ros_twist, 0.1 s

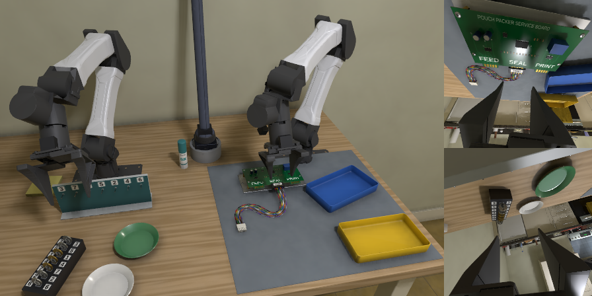R 300 -322 133, 75 14 -65, -11 99 9, 75. L 212 185 70, 46 7 -88, -1 100 8, 54. Camera 884 -56 650, -81 10 -58, 13 99 0

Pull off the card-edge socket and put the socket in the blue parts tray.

right_twist: {linear: {x: 0.000, y: 0.000, z: 0.000}, angular: {x: 0.00, y: 0.00, z: 0.00}}
right_gripper: {position: 0.075}
left_twist: {linear: {x: 0.010, y: -0.012, z: -0.112}, angular: {x: -0.07, y: -0.08, z: 0.08}}
left_gripper: {position: 0.054}
